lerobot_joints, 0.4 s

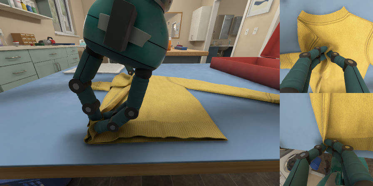R joints 111 45 -79 131 -101 64 29, 321 56 33, -1 37 -93, -10 -92 -37, 0, tips 0 -8 146, 12 3 147, -12 4 147. L joints 114 34 -76 71 -89 89 -32, 576 10 34, -1 1 -100, -6 -100 -1, 0, tips 0 9 145, 12 -5 147, -12 -5 147. Torso joints 375. Base. Head 0 24. Camera 186 0 132, 91 0 -41, 0 -100 0
{"right_j1.pos": 111.4, "right_j2.pos": 44.8, "right_j3.pos": -79.2, "right_j4.pos": 131.4, "right_j5.pos": -101.4, "right_j6.pos": 64.3, "right_j7.pos": 28.8, "right_grip.pos": 0, "right_thumb_x.pos": 0.0, "right_thumb_y.pos": -8.1, "right_thumb_z.pos": 145.9, "right_index_x.pos": 11.5, "right_index_y.pos": 3.4, "right_index_z.pos": 146.6, "right_middle_x.pos": -11.5, "right_middle_y.pos": 4.3, "right_middle_z.pos": 146.6, "left_j1.pos": 114.0, "left_j2.pos": 33.8, "left_j3.pos": -76.1, "left_j4.pos": 71.3, "left_j5.pos": -89.2, "left_j6.pos": 89.1, "left_j7.pos": -31.5, "left_grip.pos": 0, "left_thumb_x.pos": 0.0, "left_thumb_y.pos": 8.7, "left_thumb_z.pos": 145.4, "left_index_x.pos": 11.5, "left_index_y.pos": -4.6, "left_index_z.pos": 147.1, "left_middle_x.pos": -11.5, "left_middle_y.pos": -4.8, "left_middle_z.pos": 146.6, "t1.pos": 375.1, "forward.pos": 0.0, "left.pos": 0.0, "turn_left.pos": 0.0, "pan.pos": 0.0, "tilt.pos": 24.0}

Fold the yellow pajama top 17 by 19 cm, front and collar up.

{"right_j1.pos": 113.9, "right_j2.pos": 43.4, "right_j3.pos": -80.5, "right_j4.pos": 130.2, "right_j5.pos": -99.1, "right_j6.pos": 66.3, "right_j7.pos": 29.7, "right_grip.pos": 0, "right_thumb_x.pos": 0.0, "right_thumb_y.pos": -9.1, "right_thumb_z.pos": 142.9, "right_index_x.pos": 11.5, "right_index_y.pos": 8.4, "right_index_z.pos": 144.6, "right_middle_x.pos": -11.5, "right_middle_y.pos": 9.3, "right_middle_z.pos": 144.6, "left_j1.pos": 114.0, "left_j2.pos": 33.8, "left_j3.pos": -76.1, "left_j4.pos": 71.3, "left_j5.pos": -89.2, "left_j6.pos": 89.1, "left_j7.pos": -31.6, "left_grip.pos": 0, "left_thumb_x.pos": 0.0, "left_thumb_y.pos": 11.8, "left_thumb_z.pos": 143.4, "left_index_x.pos": 11.5, "left_index_y.pos": -10.6, "left_index_z.pos": 145.1, "left_middle_x.pos": -11.5, "left_middle_y.pos": -11.8, "left_middle_z.pos": 145.6, "t1.pos": 375.2, "forward.pos": 0.0, "left.pos": -0.3, "turn_left.pos": 0.0, "pan.pos": -0.1, "tilt.pos": 23.9}
